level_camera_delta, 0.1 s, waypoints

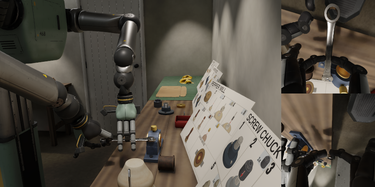R -158 361 786, 32 81 50, -95 27 17, 4, tips 0 -12 129, 23 102 129, 0 10 130, -23 101 131. L -63 356 824, 2 100 -6, 1 6 100, 11, tips 0 16 129, 23 -78 145, 0 -13 132, -23 -78 145. Base. Camera 435, -1 21 98, 100 4 0

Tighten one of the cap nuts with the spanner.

R501500509500500500499t500499500i500500500m500500500r500503497 L499500503500500500489t500492495i500499500m500515491r500499499 B500500500
